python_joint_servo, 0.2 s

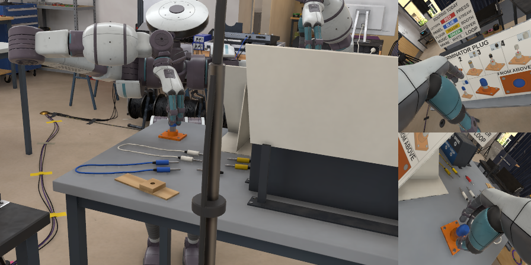R joints 151 39 -86 136 -103 86 -96, 564 9 69, -1 -1 -100, 96 26 -1, 36, tips 21 30 154, 34 87 155, 9 86 155. L joints 145 85 -48 120 98 -108 36, 500 448 288, 1 0 -100, -100 0 -1, 119, tips 22 14 152, 30 -130 154, 6 -130 154. Torso joints 193. Base. Camera 2045 73 515, -95 2 -32, 1 100 3
right.servo_j([2.642, 0.674, -1.500, 2.380, -1.795, 1.501, -1.670])
right.gripper.move(0.036)
right.move_thumb(0.021, 0.030, 0.154)
right.move_index(0.034, 0.087, 0.155)
right.move_middle(0.009, 0.086, 0.155)
left.servo_j([2.538, 1.482, -0.834, 2.096, 1.718, -1.881, 0.625])
left.gripper.move(0.119)
left.move_thumb(0.022, 0.014, 0.152)
left.move_index(0.030, -0.130, 0.154)
left.move_middle(0.006, -0.130, 0.154)
torso.move(0.193)
base.move(0.000, 0.000, 0.000)

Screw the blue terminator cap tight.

right.servo_j([2.560, 0.781, -1.446, 2.360, -1.726, 1.264, -2.147])
right.move_index(0.034, 0.086, 0.155)
left.servo_j([2.538, 1.483, -0.835, 2.097, 1.717, -1.881, 0.624])
